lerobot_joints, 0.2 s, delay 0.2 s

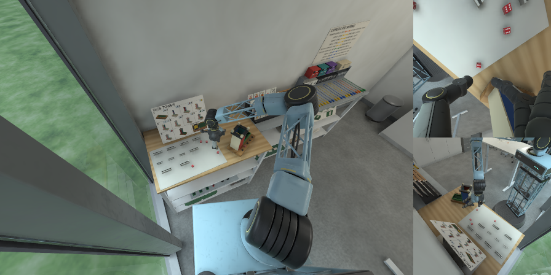R joints 34 81 59 105 88 -67 -90, 678 52 125, 0 -17 -99, 94 -35 5, 39, tips 0 -32 176, 30 125 157, 0 30 178, -30 122 159. Torso joints 765. Camera 15 197 1088, 60 -6 -80, -10 -100 0
{"j1.pos": 34.0, "j2.pos": 80.6, "j3.pos": 58.8, "j4.pos": 105.1, "j5.pos": 87.9, "j6.pos": -66.7, "j7.pos": -89.6, "grip.pos": 26, "thumb_x.pos": 0.0, "thumb_y.pos": -32.3, "thumb_z.pos": 175.5, "index_x.pos": 30.3, "index_y.pos": 124.6, "index_z.pos": 157.0, "middle_x.pos": 0.0, "middle_y.pos": 30.1, "middle_z.pos": 177.6, "ring_x.pos": -30.3, "ring_y.pos": 122.3, "ring_z.pos": 159.2, "t1.pos": 764.6}

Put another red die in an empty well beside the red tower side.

{"j1.pos": 33.6, "j2.pos": 84.8, "j3.pos": 55.0, "j4.pos": 103.9, "j5.pos": 82.6, "j6.pos": -63.2, "j7.pos": -87.2, "grip.pos": 26, "thumb_x.pos": 0.0, "thumb_y.pos": -32.4, "thumb_z.pos": 175.5, "index_x.pos": 30.3, "index_y.pos": 125.1, "index_z.pos": 156.7, "middle_x.pos": 0.0, "middle_y.pos": 30.2, "middle_z.pos": 177.5, "ring_x.pos": -30.3, "ring_y.pos": 125.6, "ring_z.pos": 155.9, "t1.pos": 766.0}
